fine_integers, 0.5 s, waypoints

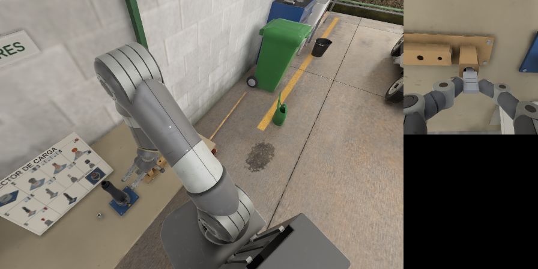R 514 129 102, 30 17 -94, -35 94 6, 18, tips 0 -22 175, 30 124 157, 0 20 177, -30 120 161. Base. Camera 2 115 941, 50 -34 -80, -57 -82 0
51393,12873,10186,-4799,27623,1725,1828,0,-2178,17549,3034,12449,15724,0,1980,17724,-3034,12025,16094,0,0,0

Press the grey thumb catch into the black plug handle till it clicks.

50534,13252,16552,-4801,27621,1735,0,0,1214,15794,3034,10908,16956,0,-2866,14749,-3034,10746,17082,5,0,2
